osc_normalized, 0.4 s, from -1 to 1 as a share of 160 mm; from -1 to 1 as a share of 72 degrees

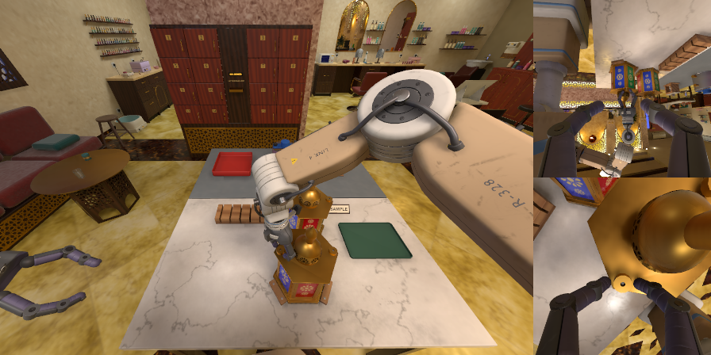R 373 -95 196, 3 -12 -99, -86 -50 3, 29, tips 0 -23 146, 0 23 146. L 304 328 320, 9 -82 -57, 99 11 0, 49, tips 0 33 146, 0 -32 147. Base. Camera 101 -10 702, 77 -12 -63, -15 -99 0

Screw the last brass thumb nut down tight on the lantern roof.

[-0.006, -0.008, -0.002, 0.001, 0.000, 0.003, 0.65, 0.000, 0.025, 0.000, 0.000, -0.026, 0.000, 0.001, 0.002, -0.001, 0.000, 0.000, 0.000, 0.21, 0.000, 0.000, 0.000, 0.000, 0.000, 0.000, 0.000, 0.000, 0.000]
